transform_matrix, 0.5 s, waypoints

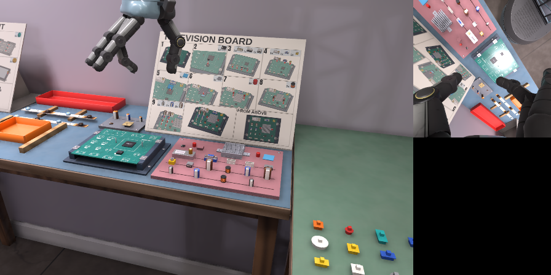R 677 -179 208, -5 3 -100, -67 74 6, 74, tips 0 -57 176, 30 125 157, 0 40 170, -30 125 157. Camera -27 -426 379, 89 14 -43, 16 -99 2
matrix: -0.741 -0.670 -0.054 0.677 -0.672 0.740 0.028 -0.179 0.021 0.058 -0.998 0.208; gripper: 0.074; thumb: 0.000 -0.057 0.176; index: 0.030 0.125 0.157; middle: 0.000 0.040 0.170; ring: -0.030 0.125 0.157

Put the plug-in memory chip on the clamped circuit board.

matrix: -0.549 -0.832 -0.075 0.679 -0.835 0.549 0.025 -0.206 0.020 0.076 -0.997 0.181; gripper: 0.036; thumb: 0.000 -0.038 0.159; middle: 0.000 0.020 0.160
